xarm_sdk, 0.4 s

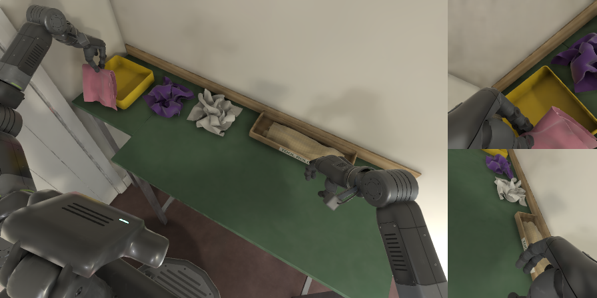R 528 -255 138, 0 0 -100, 64 77 -1, 36, tips 16 21 124, 24 73 125, 6 72 125, -10 40 66, -21 39 59. L 576 558 132, -14 0 -99, -99 2 14, 0, tips 15 -34 125, 23 -48 125, 8 -49 126, -10 -43 56, -22 -42 51. Base. Camera 146 -154 775, 47 23 -85, 49 -87 4
right.set_servo_cartesian([527.9, -254.8, 138.2, -179.7, -0.1, 140.3])
right.set_gripper_position(319)
right.move_thumb(15.6, 21.4, 124.1)
right.move_index(23.9, 72.5, 125.4)
right.move_middle(6.0, 72.5, 125.4)
right.move_ring(-9.7, 40.0, 66.0)
right.move_little(-21.3, 38.9, 59.4)
left.set_servo_cartesian([575.8, 557.5, 131.6, 171.7, 0.1, -91.3])
left.set_gripper_position(0)
left.move_thumb(15.0, -34.0, 124.9)
left.move_index(23.2, -48.3, 125.1)
left.move_middle(7.5, -49.3, 126.4)
left.move_ring(-10.4, -43.1, 55.7)
left.move_little(-21.9, -41.7, 50.7)
base.move(0.0, 0.0, 0.0)

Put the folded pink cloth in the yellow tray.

right.set_servo_cartesian([527.8, -254.8, 138.5, -179.8, -0.1, 140.3])
right.set_gripper_position(320)
right.move_thumb(15.4, 21.6, 124.1)
right.move_index(23.9, 72.1, 125.4)
right.move_middle(6.0, 72.1, 125.4)
right.move_ring(-9.7, 40.1, 66.2)
right.move_little(-20.6, 38.9, 59.2)
left.set_servo_cartesian([602.0, 557.4, 112.5, 170.3, -0.1, -91.1])
left.move_thumb(16.8, -51.2, 119.6)
left.move_index(21.2, -41.4, 122.6)
left.move_middle(5.5, -40.2, 121.5)
left.move_ring(-10.7, -43.4, 55.5)
left.move_little(-21.1, -40.9, 51.4)
base.move(0.0, -0.2, 0.0)
